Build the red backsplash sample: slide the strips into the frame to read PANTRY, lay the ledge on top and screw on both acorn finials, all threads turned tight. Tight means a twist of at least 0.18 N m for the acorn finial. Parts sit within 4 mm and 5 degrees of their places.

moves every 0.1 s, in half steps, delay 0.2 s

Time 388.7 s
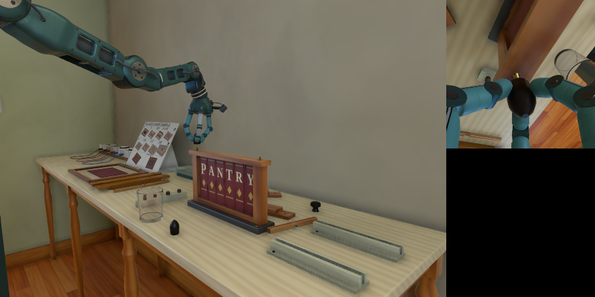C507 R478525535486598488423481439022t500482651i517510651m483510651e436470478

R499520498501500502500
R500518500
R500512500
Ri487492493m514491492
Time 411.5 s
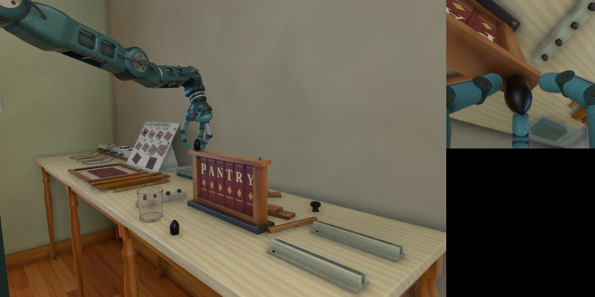C507 R478529535484597519421476556043t500470652i526515652m474515652e436464480

R501500504494374500500
R501502504496378499500t500502500i498499500m502499500
R501500504497392499500t500508500i493496500m507496500
R501502502498412501500t500512500i490494500m510494500
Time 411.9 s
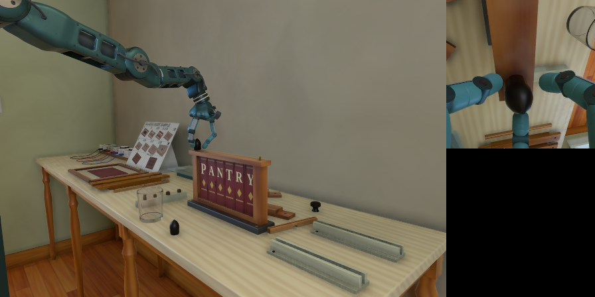C507 R478529535478597495406477475043t500470652i526515652m474515652e437464479

R501500502500448500500t500512500i490494500m510494500
Rt500501499i498499499m502499499
Rt500504497i493496496m505497497
R497502499500500500500t500508495i488493493m509495494
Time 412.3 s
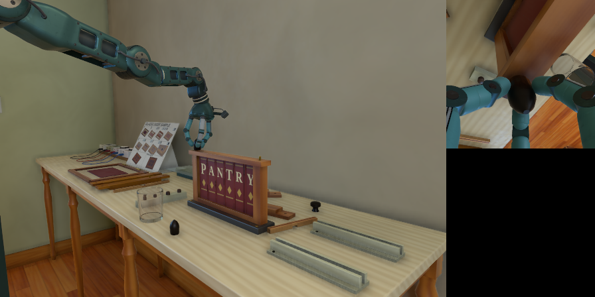C507 R478530536483597484431477432025t500480653i519511653m483510653e438463479

R500500500i489494494m508495495
Rt500510496i488493495m509495496
Ri489493495
R500498500500506500500
